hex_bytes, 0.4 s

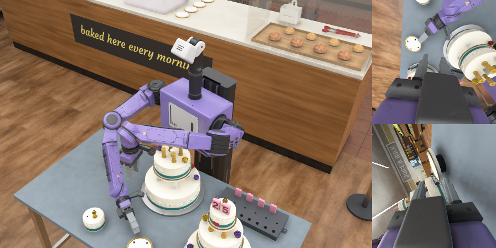R -211 1423 1065, 46 25 -85, 1 96 28, 48. L -209 1147 1139, 0 100 0, 42 0 91, 32. Base. Camera 2202, 0 62 79, 100 -1 0

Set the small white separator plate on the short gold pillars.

7FF82696F86D7F87C37E4800800800800800800A9E800800800
